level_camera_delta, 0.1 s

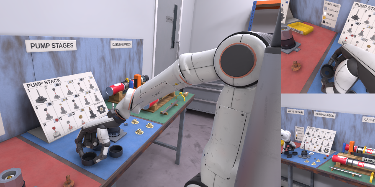R -191 456 592, -17 93 -33, -89 0 46, 32, tips 22 30 166, 22 104 168, 9 62 100, -14 57 89, -30 56 80. Camera 1281, 1 30 96, 100 -3 0

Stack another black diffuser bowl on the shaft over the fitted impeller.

R500488503500500500485t501510498i501491498m500500496r500501496l501501497
